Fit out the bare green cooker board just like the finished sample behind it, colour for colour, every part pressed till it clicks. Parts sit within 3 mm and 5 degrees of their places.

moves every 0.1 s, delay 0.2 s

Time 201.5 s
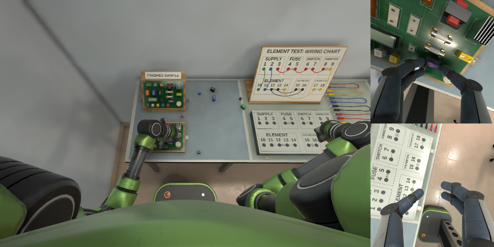C566 R634662304542590495531481407034t500474645i512525646m488525646e556655250 L476712321496600499594504533029t500524645i512477646m488478646e439654233 E500565

L492487500498500507500
L489490500497500510500
L488493500496500511500
L490497500496500510500
L493499499497500507500
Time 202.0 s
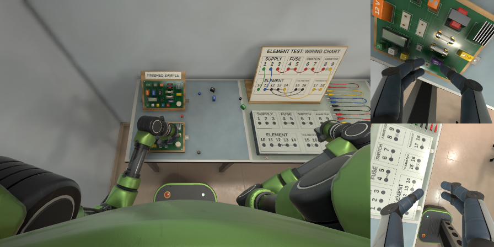C566 R634662304542590495531481407034t500474645i512525646m488525646e556655250 L474707321489599496594512533030t500524645i512477646m488477646e439654235 E500565

L496499499499500504500
hold
hold
hold
hold
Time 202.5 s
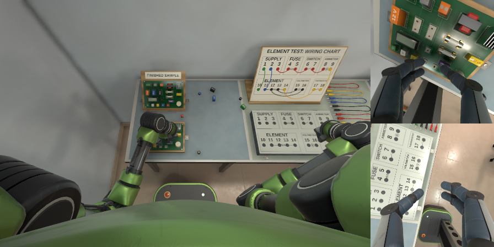C566 R634662304542590495531481407034t500474645i512525646m488525646e556655250 L471706321479597493592522532030t500524645i512477646m488477646e440654238 E500565

hold
L500501499
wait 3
L499500499
L498502499
L498504499
L498506499
